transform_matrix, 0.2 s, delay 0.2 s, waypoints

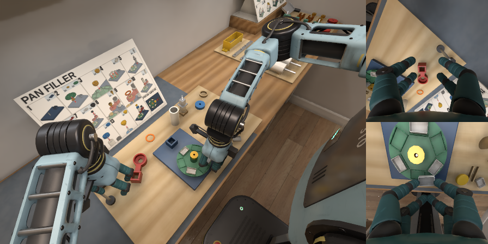R 310 23 78, 0 -1 -100, 9 -100 1, 26, tips 19 -21 130, 19 21 131, -19 6 131, -19 -6 131. L 459 276 135, -1 0 -100, 78 62 -1, 43, tips 18 30 131, 19 -29 131, -19 -29 131, -19 29 131. Base. Camera 204 262 608, 43 -43 -79, -74 -67 -3
right matrix: 0.996 0.086 -0.003 0.310 0.086 -0.996 -0.010 0.023 -0.003 0.010 -1.000 0.078; gripper: 0.026; thumb: 0.019 -0.021 0.130; index: 0.019 0.021 0.131; middle: -0.019 0.006 0.131; ring: -0.019 -0.006 0.131
left matrix: -0.625 0.781 -0.007 0.459 0.781 0.625 0.000 0.276 0.004 -0.006 -1.000 0.135; gripper: 0.043; thumb: 0.018 0.030 0.131; index: 0.019 -0.029 0.131; middle: -0.019 -0.029 0.131; ring: -0.019 0.029 0.131
base: 0.000 0.000 0.000

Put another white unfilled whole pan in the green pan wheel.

right matrix: 1.000 -0.010 -0.006 0.309 -0.010 -1.000 0.001 0.045 -0.006 -0.001 -1.000 0.063; gripper: 0.011; thumb: 0.019 -0.016 0.129; index: 0.019 0.012 0.128; middle: -0.019 -0.002 0.127; ring: -0.019 0.002 0.127
left matrix: -0.630 0.777 -0.001 0.459 0.777 0.630 -0.003 0.276 -0.002 -0.003 -1.000 0.135; index: 0.019 -0.030 0.131
base: 0.000 0.000 -0.001
